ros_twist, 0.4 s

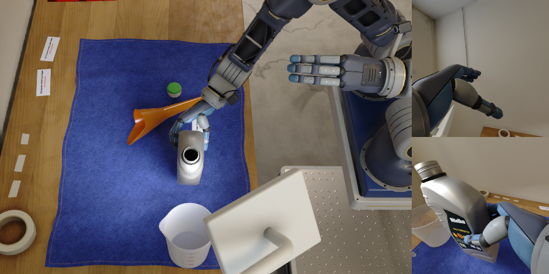R 700 96 187, -2 73 -68, 100 1 -1, 54, tips 13 9 105, 17 75 107, 3 75 105, -11 75 102. L 525 216 631, 83 -40 -39, -56 -53 -64, 81, tips 13 11 103, 18 -88 105, 4 -90 105, -11 -90 102. Camera 732 769 1250, -5 -55 -83, -100 2 5

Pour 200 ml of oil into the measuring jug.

right_twist: {linear: {x: 0.003, y: 0.050, z: 0.026}, angular: {x: -0.54, y: 0.00, z: -0.03}}
right_gripper: {position: 0.039}
right_thumb: {thumb_x: 0.000, thumb_y: 0.000, thumb_z: 0.000}
right_index: {index_x: 0.000, index_y: 0.000, index_z: 0.000}
right_middle: {middle_x: 0.000, middle_y: 0.000, middle_z: 0.000}
right_ring: {ring_x: 0.000, ring_y: 0.000, ring_z: 0.000}
left_twist: {linear: {x: 0.000, y: 0.001, z: 0.000}, angular: {x: 0.00, y: 0.00, z: 0.00}}
left_gripper: {position: 0.081}
left_thumb: {thumb_x: 0.000, thumb_y: 0.000, thumb_z: 0.000}
left_index: {index_x: 0.000, index_y: 0.000, index_z: 0.000}
left_middle: {middle_x: 0.000, middle_y: 0.000, middle_z: 0.000}
left_ring: {ring_x: 0.000, ring_y: 0.000, ring_z: 0.000}
